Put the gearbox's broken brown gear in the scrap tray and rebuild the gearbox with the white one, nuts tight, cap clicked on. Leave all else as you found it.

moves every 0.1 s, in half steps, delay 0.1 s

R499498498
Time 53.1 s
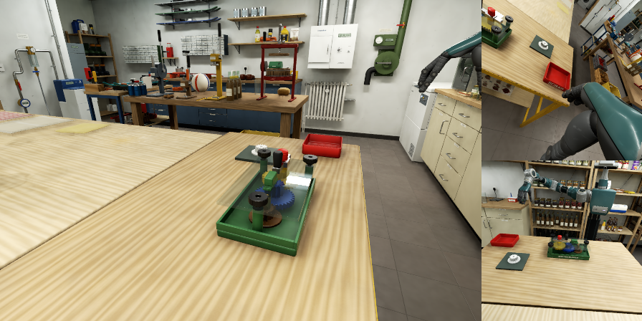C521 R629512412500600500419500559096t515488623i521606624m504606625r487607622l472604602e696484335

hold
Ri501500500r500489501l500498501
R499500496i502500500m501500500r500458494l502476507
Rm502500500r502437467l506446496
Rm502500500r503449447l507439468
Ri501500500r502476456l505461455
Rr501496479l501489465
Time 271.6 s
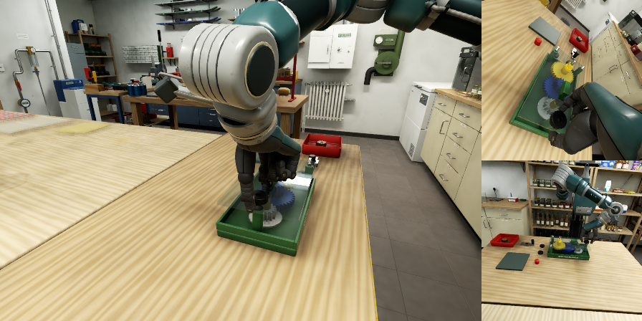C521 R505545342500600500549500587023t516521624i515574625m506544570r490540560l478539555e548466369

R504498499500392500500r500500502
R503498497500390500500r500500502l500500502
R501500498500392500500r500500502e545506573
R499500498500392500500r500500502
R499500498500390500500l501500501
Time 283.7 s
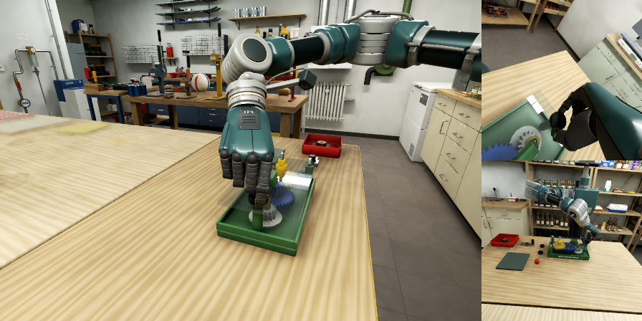C521 R504545342501600501489501401012t514528624i516567625m506543566r490540559l479540553e573483406

R503498495499582502500t504520494i503483495m500501498r499501499l500501499e537432498
R502500493501568502500
R502500491502564499500e501396452
R502500493500556500500m500501499r500501499l500501499e493382427
R502500493501544502500
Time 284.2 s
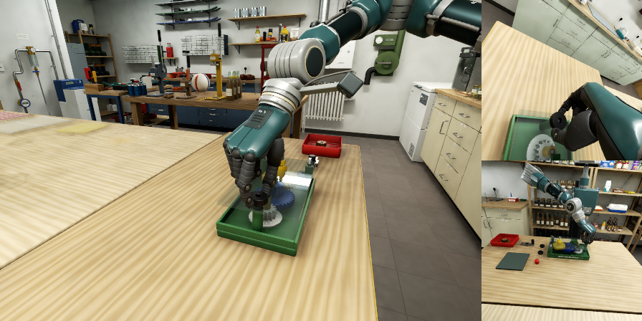C521 R504545342501600500423500436013t514528624i516566625m506544563r490541557l478541552e581462403

R503500495502538501500e486414417
R503500495502536499500e490452447
R503500495502536499500e496496493
R502500493502536499500t506520494r500501500e498526523
R502500493502544499500e492540533
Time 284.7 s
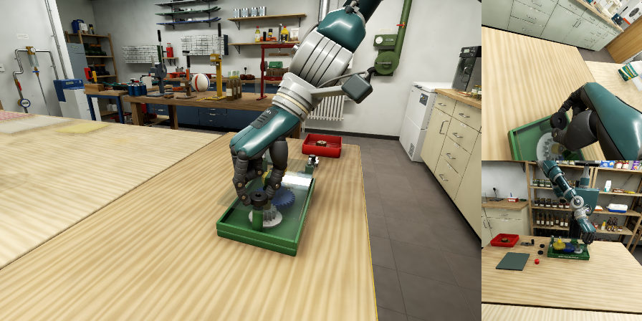C521 R505545342501600500405500469013t513528624i516566625m506545563r490542556l478542551e579445388

R502500493502564499500
R502500493502584501500
R502500493502600501500e445494444
R500500494502610499500e432508440
R500500494502616499500
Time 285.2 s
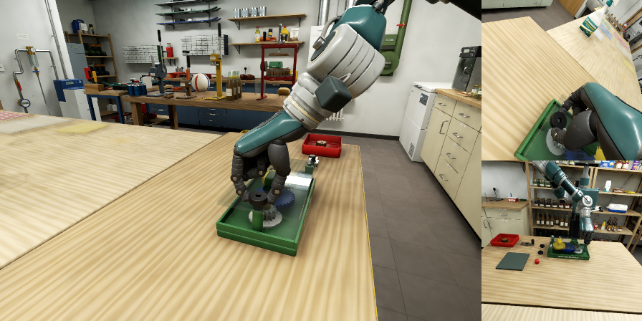C521 R505545342500600499406501535013t514528624i516567625m506545563r490543556l478542551e571449386

R498500494502618499500e425548454
R498500494502618499500
R501500496501618498500t506520494
R500500494501618498500
R499500496501616498500t505518494i502484495
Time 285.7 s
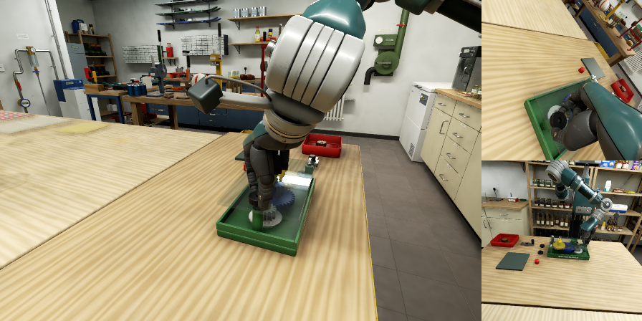C521 R505545342500600499489501599013t515528624i516567625m506545563r490543556l478542551e554458373

R499500496502586499500t502507498i501492498
R499500496502544499500t499499500i500499500
R501500498500516500500t499498500i501500500
Rt499497500i500501500
Rt500497500i500501500
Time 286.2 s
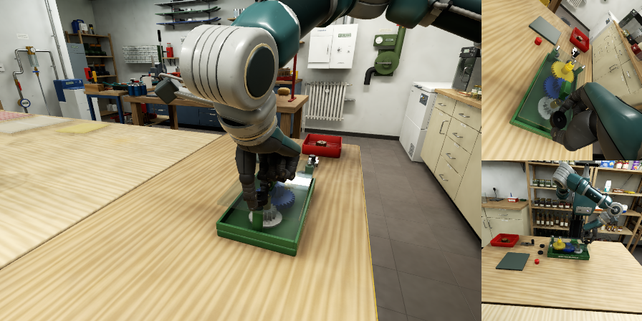C521 R505545342500600499551501586015t515527624i515569625m506545563r490543556l478542551e548465368

Rt500496500i500503500
Rt500495500i500505500m500499505r500498503l500498503
Rm500498507r500497504l500499503
Ri500501500m500499508r500499505l501498506
R501498498502468499500m500500506r500499503l501500504e506488498
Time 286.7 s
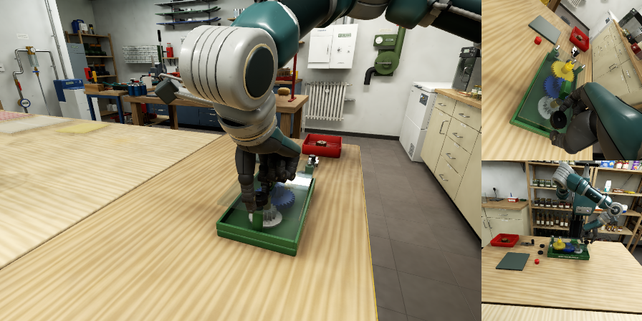C521 R505545342500600499551501586022t514522624i515574625m506544567r490541559l478541553e548465368

R501498498502422499500t501499500m500500505r500500502l500500503
R502498499500398500500r500500502l500500502
R502498499500392500500r500500502e534492557
R502498499500390500500r500500502
R501500498500390500500r500500502l500500501
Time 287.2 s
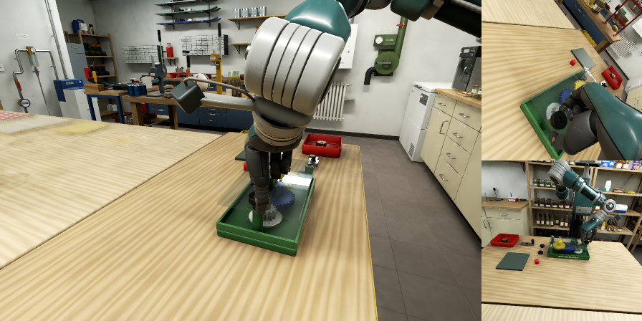C521 R505545342500600500485500599023t515521624i515574625m506543574r490541563l478540558e554461375

R501498498501392502500r500500502
R501500498498392501500r500500502e567506579
R501500498498390501500l501499501
R499498498501390502500e574520573
R499498498501402502500
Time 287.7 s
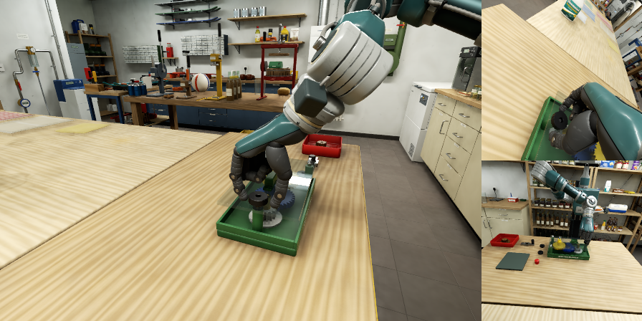C521 R505545342501600500407501537023t515521624i515574625m506543574r490540566l478540559e570462395

R499498498498418501500
R499500498498426499500e532508525
R500500500500432500500
R498498499501436502500e515532523
R499500498501438502500e509570535
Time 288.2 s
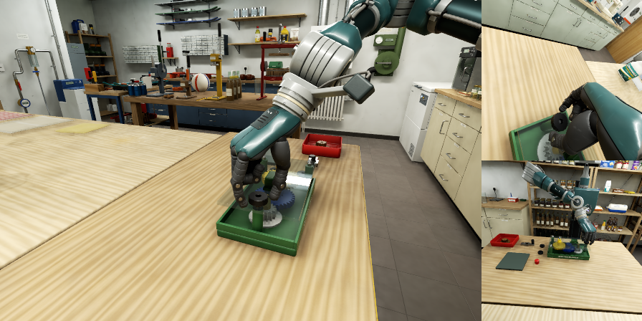C521 R505545342501600501408501461023t515521624i515574625m506543574r490540566l479539560e581465405

R500500500500438500500e501594535
R500500500500430500500
R501500498500424500500
R501500496500416500500
R501500496500404500500
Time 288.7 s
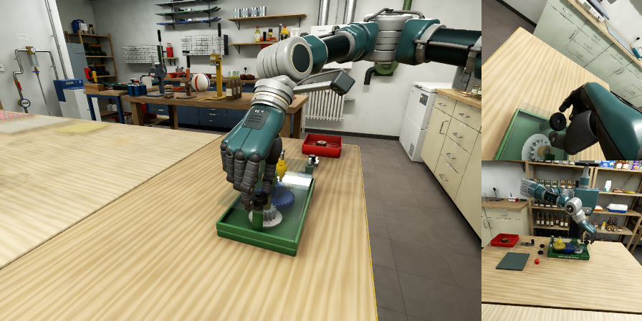C521 R505545342500600501449501414023t515521624i515574625m506543574r490540566l479539560e580484411

R499500498500394500500e433538460
R499500498501390502500
R501498496501388502500e422512436
R503500497500388500500
R501500498502390499500e430502426
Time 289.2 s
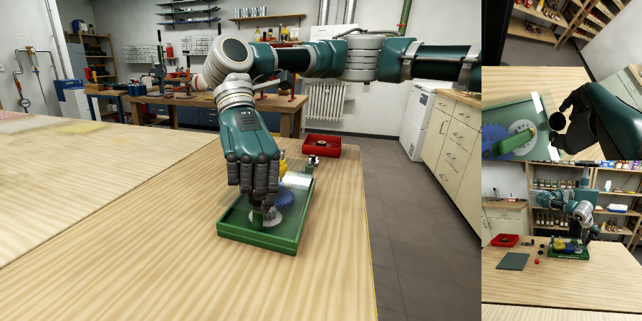C521 R504545342499600500542500409023t515521624i516574625m506543574r490540566l479539560e562494399

R499500498502390501500e438490426
R499500498502390501500t500504500i500496500e449468427
R502500499504390501500i500495500e461452432
R502498499504406501500t500504500i500495500e473458447
R502498499504448501500t500503500i500495500
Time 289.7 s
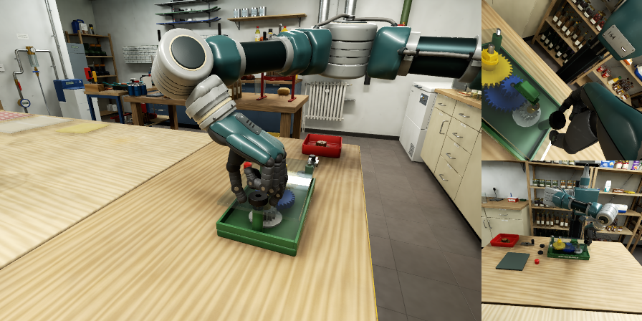C521 R504546342500600498599500490019t515523624i516571626m506543574r490540566l479539560e548489381

R500500500t500503500i500495500
Rt500503501i500499500
Rt500499500i500498499
R499500498500518500500t501506498i501490497m500500499r500500499l500500499
R501500498500562500500t501515496i502481495m500500497r500500497l500500497e515508525
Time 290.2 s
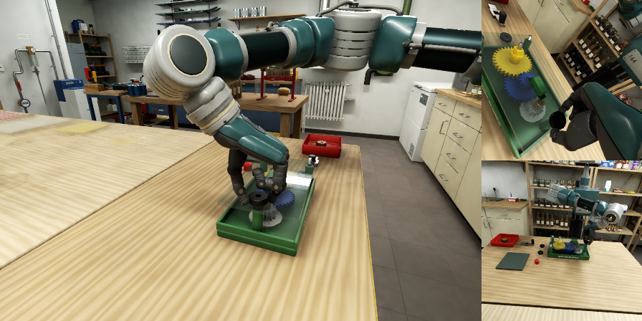C521 R505545342500600500599500512015t515526625i515569626m506543574r490540566l479539560e546486378

R502500499501602502500t502523492i504474491
R500498500501616502500t503522493i504476492m500500497r500500497l501500497e542506563
R500498500500618500500t504522493m500500497r500500497l501501497
R502498499500620500500t505522493m500500497e567498577
R504498499498620501500m500500497r500500497l500500498e577486576
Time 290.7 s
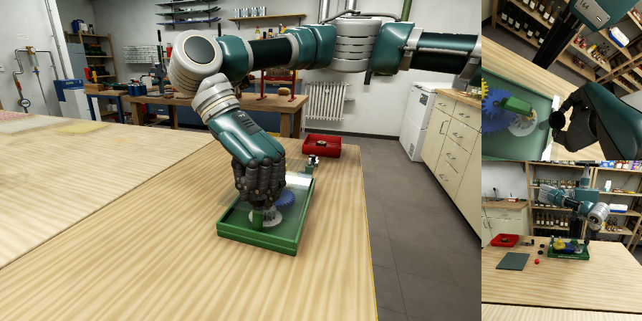C521 R504546342500600501575501434012t513528624i517566625m506543570r490540562l479539556e554488390

R504498499498620501500t506523493m500500497r500500497l500500498
R504498499498616501500e582470558
R505498496500610500500t508523493m500500497r500501498l500501498
R505498496500604500500e560442523
R505498495498588501500
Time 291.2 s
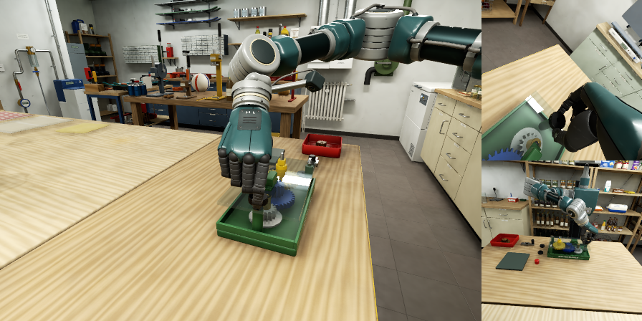C521 R504546342500600501477501403012t512528624i517565625m507544566r490540558l479540553e575480407

R507498494498574501500m500501498r499501499l500501499e525422485
R506500492500568500500e509400458
R506500490500560500500e497388435
R506498490500548500500t508523492i502478492r500501499
R506500492500540500500e489414420
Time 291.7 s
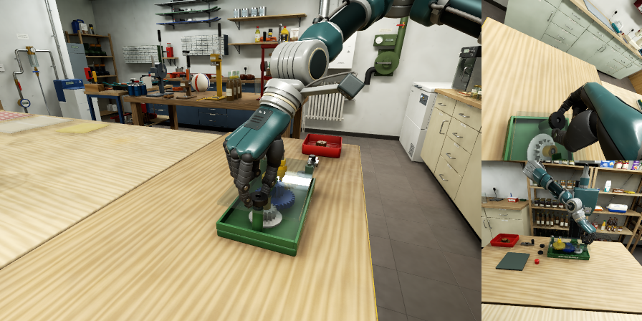C521 R504546343500600501420501440013t513527624i517565625m507545563r490542557l478541551e580457399

R506500492500536500500e490446441
R506500492500536500500e495484481
R506500490498536501500e498516515
R506500490498538501500e498534532
R506500490499554498500e488554539
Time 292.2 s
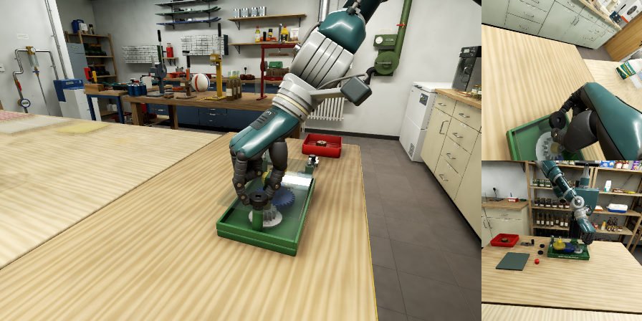C521 R504546343500600501404500471013t514527624i515565625m507545563r490542556l478542551e579446389

R503500489500578500500e469544517
R503500489500594500500e451514472
R501498489500606500500e437492436
R501498489500596500500e442490431
R501498489501556502500
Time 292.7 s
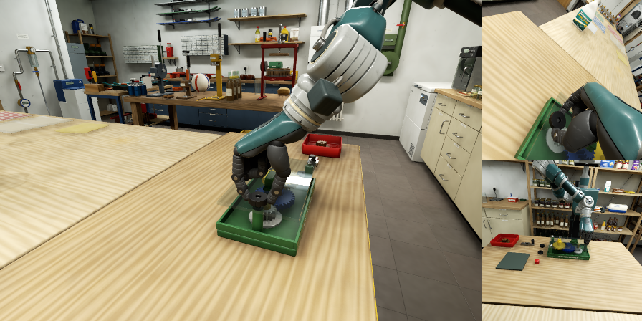C521 R505545343501600500410501543012t513528624i515565625m507545563r490542556l478542551e569452387

Rt511523493r500501499
hold
hold
R500500494499518498500
R500500494500538500500
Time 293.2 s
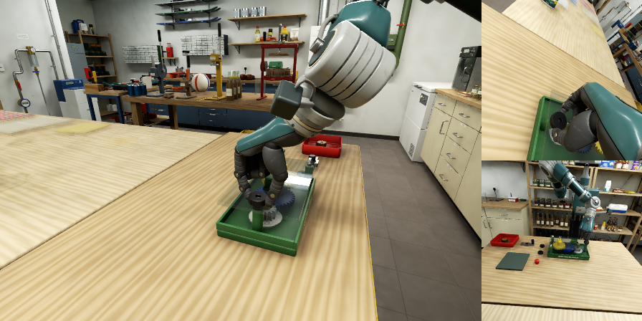C521 R505545342500600500423500564012t513528624i515566625m507545563r490543556l478542551e565451382

R500500494500546500500e471520485
R502500493500546500500e472530495
R503498495500546500500e470540498
R503498495500542500500t511522492e474542503
R503500495500528500500
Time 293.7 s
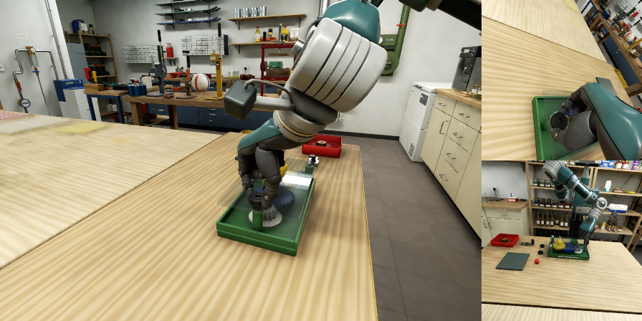C521 R504545342500600500452500588012t512528624i516566625m507545563r490543556l478542551e558457378

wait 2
Rt513522493
Rt510517495i502483494
R503498495t503506499i500494499
R503496495t500499500i500501500
Rt500499500i500501500
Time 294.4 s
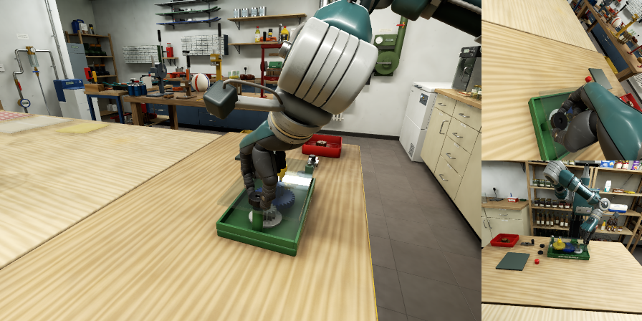C521 R504545342500600500463500593013t512528624i516567626m507545563r490543556l478542551e556460378

Rt500498500i500501500
Rt500498500i500501500
Rt501494500i500504500m500500502r500499501l500499501
Rt502492500i500508499m500499506r500499502l501498503
Ri499507499r500498506l501498505
Rt502496501i499503500m500500506r500499504
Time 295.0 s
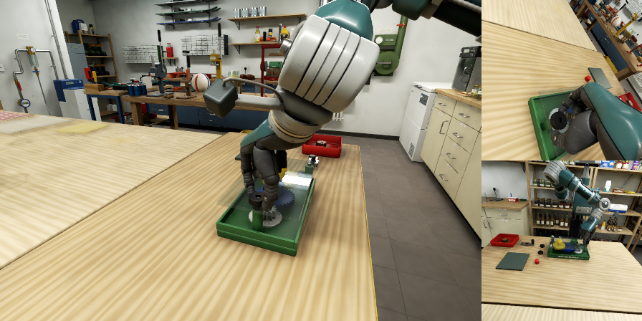C521 R505545342500600500463500593022t513522624i516573626m507544565r490542557l478540552e556459378

R501496498m500500506r500497504
R502476499500498500500r500498503l500500502
R506454507500492500500r500499503
R521442530500474500500r500500502l500500502
R536440556500454500500m500500501r500500502l500500502
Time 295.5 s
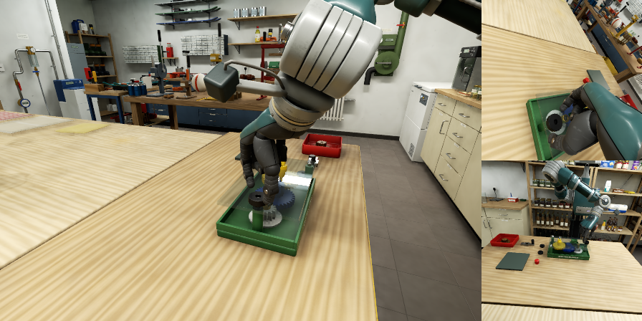C521 R505540343500600500461500592027t515518625i515576626m507543573r490539563l479539557e559457380

R548454578500442500500r500500502
R553472587500438500500r500501501
R553490589500436500500r500501501e649542606
R553500587500436500500e658562592
R555508587500434500500e664582576
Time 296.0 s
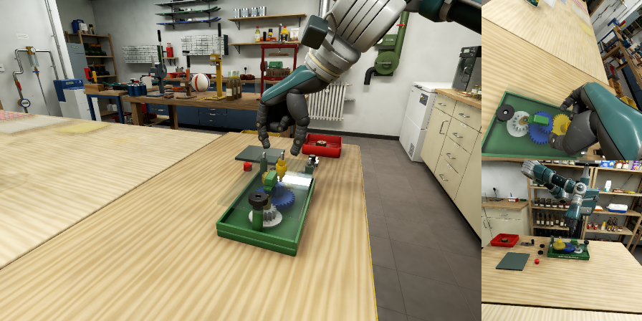C521 R517530364500600500420500560027t515518625i515576626m507543574r490540566l478539559e592459407

R555516587502434499500e656600557
R552524583502438499500e639612537
R547532581500440500500
R543542575500440500500
R542552569502438499500
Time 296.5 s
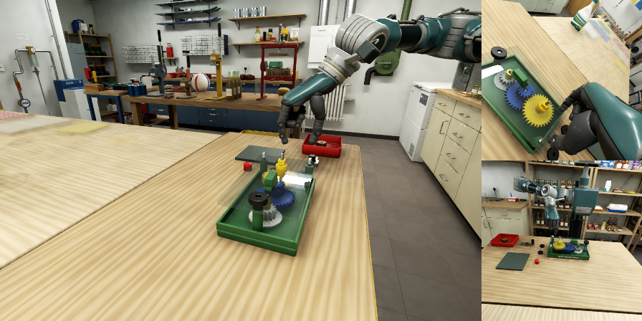C521 R531536387501600499400501505027t515518625i515576626m507543574r490540566l478539559e630484420

R534560557502436501500
R526564543501436502500
R517558524502446501500
R507548511502460501500
R504530501502476499500
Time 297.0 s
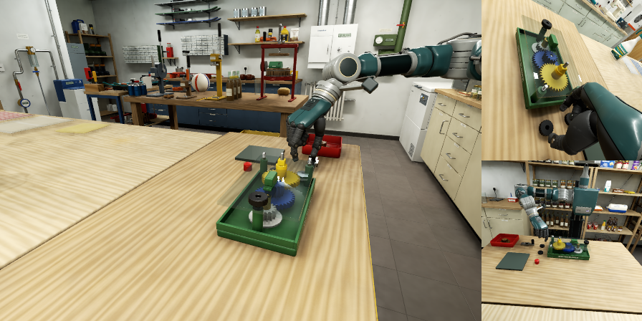C521 R539552402500600500413500452027t515518625i515576626m507543574r490540566l478539559e640494420

R503512497500490500500
R501500498
hold
hold
hold
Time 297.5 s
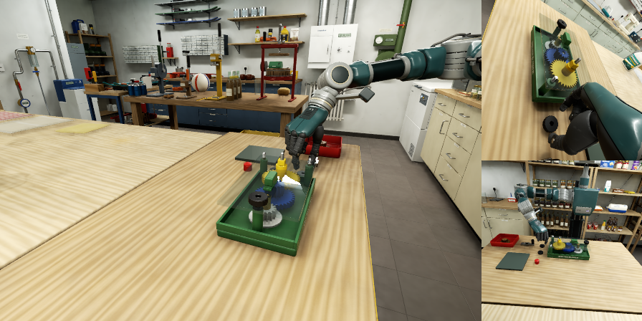C521 R539556402500600500418500442027t515518625i515576626m507543574r490540566l478539559e638494420

R503518497
R503536497t500504500i500497500
R503538497t500506500i500495500
R501528498i500495500
R501514498t500505500i500494500
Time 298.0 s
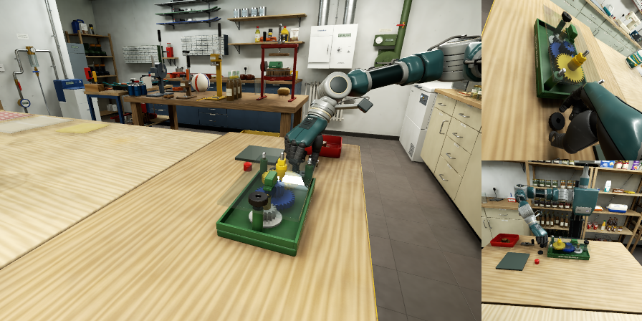C521 R540562402500600500418500442021t515522625i515572626m507543574r490540566l478539559e637495420

Rt500505500i500494500
Rt500505500i500494500
Rt500505500i500494500
Rt500504499i500496499
Rt501510497i501490497m500500498r500500498l501500499
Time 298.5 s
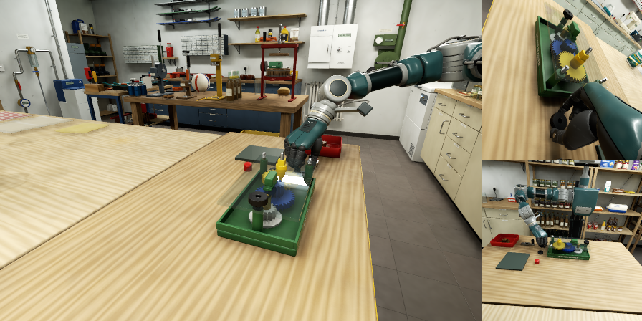C521 R540564402500600500418500442014t515526625i515567626m507543574r490540566l478539559e637495420

Rt501516495i502485495m500500497r500500497l501500497
Rt501516495i502484495m500500497
R501496496502498499500t501517495i503484495m500500497r500500497
R501484496502494499500m500500497r500500497l500500498
R501468496500484500500m500500497l500501498
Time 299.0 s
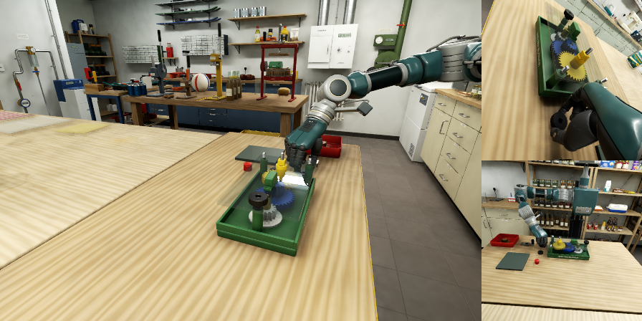C521 R540563402500600501419501441012t515528624i515566625m507544571r490540562l479539556e637495420

R501458496500458500500m500500497r500500497l500501498
R500454494500430500500
R497450490500412500500m500500497r500501497l500501498
R498448486500404500500
R499448482500402500500m500500497l500501498e411470499
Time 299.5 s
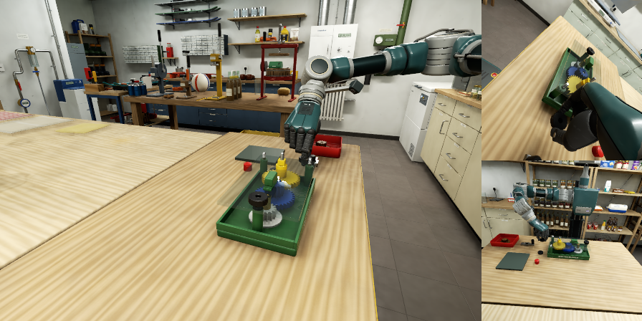C521 R540551401499600501463500407012t515528624i516566625m507544566r491540558l479541553e627491421

R498448478499400498500r499501498e409468494
R498454471501400498500e408470488
R497460466501402498500t502516496m500501498r499501499e415476484
R496468464502402499500e420478480
R498478461500402500500e423480477
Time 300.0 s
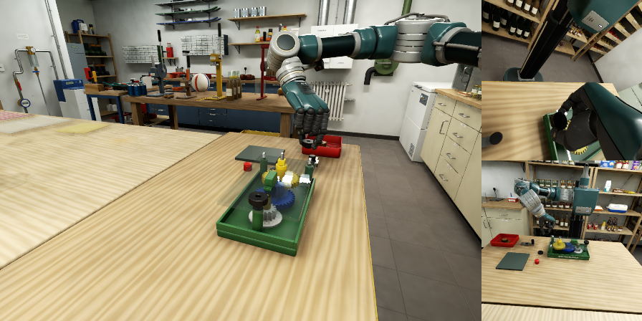C521 R539539394499600500552500415012t515527624i516566625m507544563r490542556l478542551e604484419

R498490463501402498500r500502499e431482475
R497498466502402499500e436476472
R496506472500402500500e447476473
R499512480500406500500e463480479
R501516487500426500500
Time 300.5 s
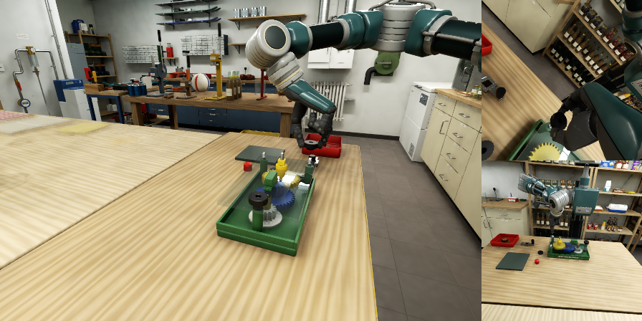C521 R537538386499600500600500491013t515527624i516566625m507545562r490543556l478542551e587477413

R502514493500450500500
R501508496500474500500
hold
hold
hold
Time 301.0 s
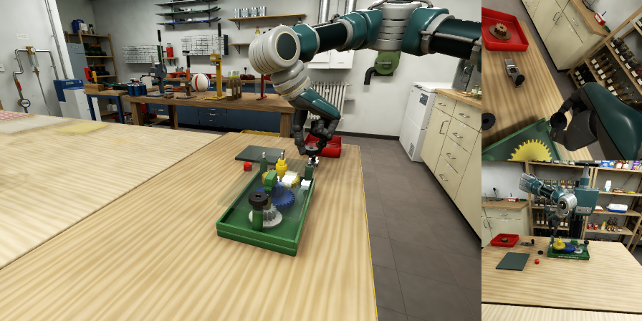C521 R537540385500600499597500523013t515527624i516566625m507545562r490543556l478542551e583477411

R501502498
R501506498
R501510496
R501510496
R501510498
R501510498
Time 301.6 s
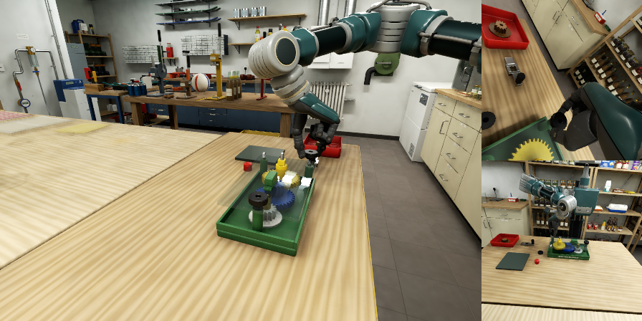C521 R537543385500600499597501523013t515527624i516566625m507545562r490543556l478542551e583478411

R501510498
R499508498
R501504498500500500500
hold
hold
R501500496500550500500e507502504
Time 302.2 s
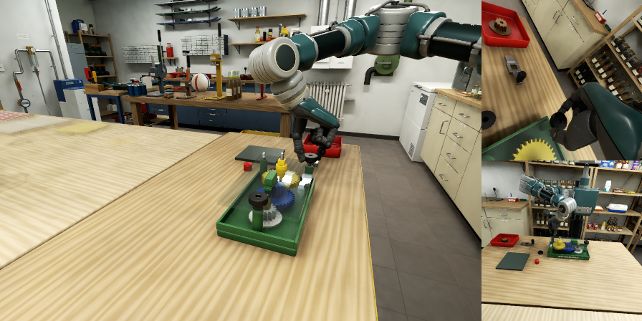C521 R538545385500600499597500523013t515527624i516566625m507545562r490543556l478542551e583479411

R501500496500598500500t502520494i502481494
R501500496500616500500i502480494e539514521
R502500493500618500500
R502500493498618501500t502521494e568512527
R500500494499618502500
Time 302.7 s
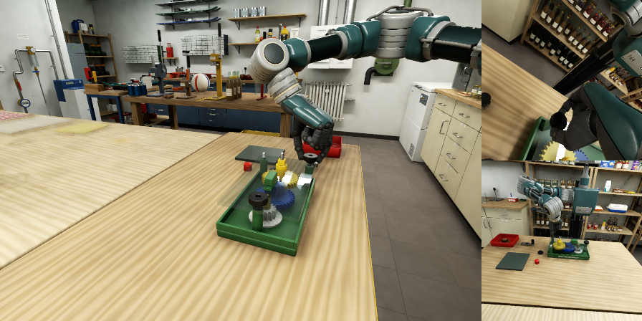C521 R538545385500600500584500446013t516527624i515565625m507545562r490543556l478542551e590481415

R500498494501618502500e592512525
R500498494500618500500
R500500494500618500500e603516513
R500500494500616500500
R500498494499606502500
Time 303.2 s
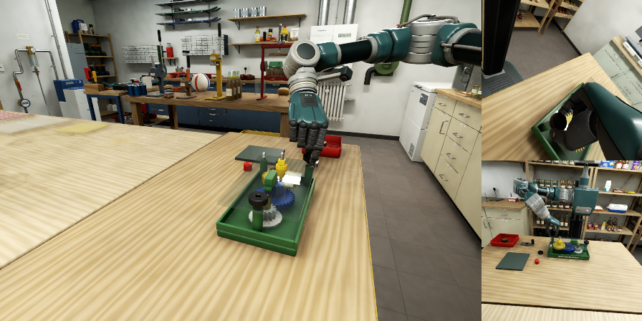C521 R537545384500600501488501401013t516526625i515564625m507545562r490543556l478542551e615484421

R499500496499598502500e580518497
R499500496500592500500
R500498494500584500500
R500500494500580500500
R501500496502578499500e516522498
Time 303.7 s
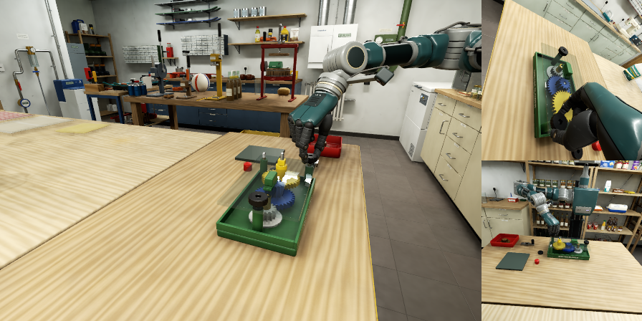C521 R537545384500600500414500448013t514526625i515564625m507545562r490543556l478542551e634489420

R501498496502580499500
R501500496502582499500e486510504
R501500496502584499500
R501500496502590499500t507522493
R501500496504596499500
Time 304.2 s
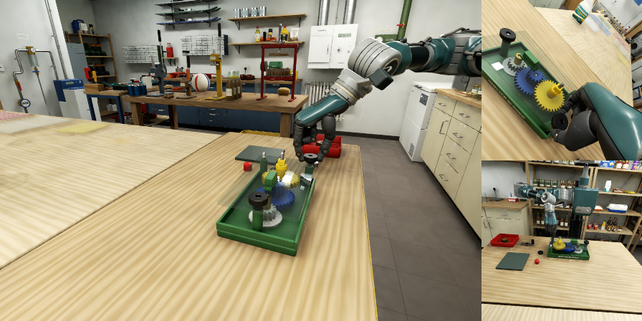C521 R537545384500600499402501522013t512527624i515565626m507545562r490543556l478542551e633491421

R501500496503604497500
R501500496501610498500e375458489
R501500496501614498500t505519494
R501498496503616497500e379462469
R501500496501618498500e392440453
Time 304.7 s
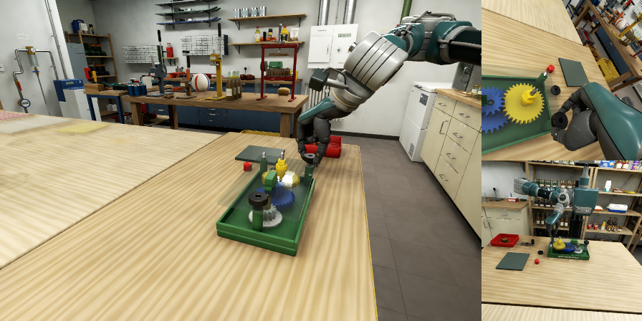C521 R537545385500600498464501593012t514529624i515567626m507545562r490543556l478542551e604482419

R502498493501612498500t503514496i503484495e417436452
R502498493501576498500t501505499i501494499
R501498496501536498500t499499500i500499500
Rt499498500i499500500e492496494
Rt499498500i500501500
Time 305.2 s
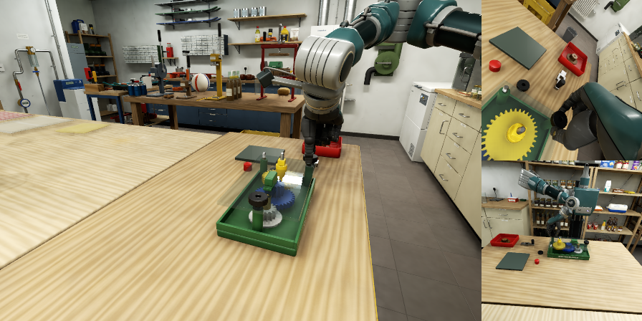C521 R537545384499600499541501591013t516529624i515569626m507545562r490543556l478542551e586472411

Rt499497500i500501500
Rt499494500i500504499m500500502r500499501l500499501
Rt500494500i500505499m500499506r500499502l500499504
Rm500499509r500498506l500499503
Ri501501500m500499507r500499504l501498504
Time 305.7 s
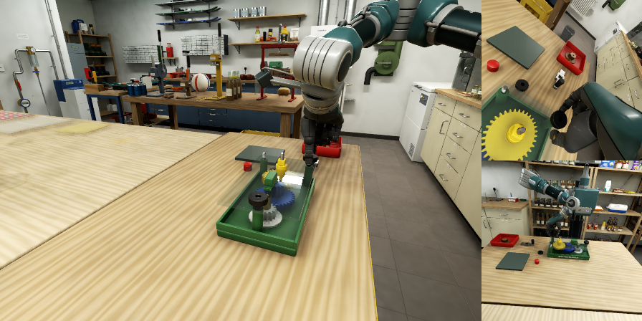C521 R537545384500600499542501591021t514523624i514573626m507544564r490542557l478541553e586471410

R501498498500494500500i500499500m499500506r500499507l501498503
R501500498500454500500i500498500r500499505l501499503
R501500498500412500500t500499500
R503498497500394500500m500500501l500500502e576504527
R501496498501392502500r500500501
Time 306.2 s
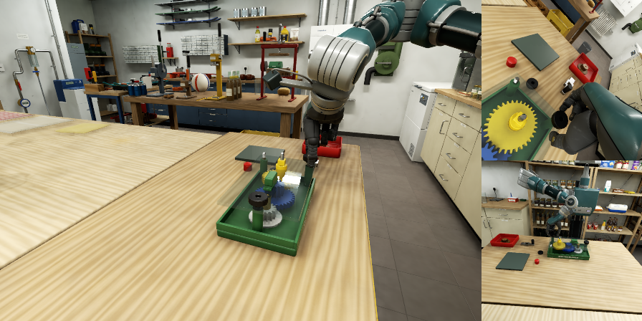C521 R537545384501600499509501600023t515521624i515574625m506543573r490540565l479539558e592472413

R501498498501390502500
R501500498500390500500e628546529
R501498498500394500500
R499498496501400502500
R499500498501408502500
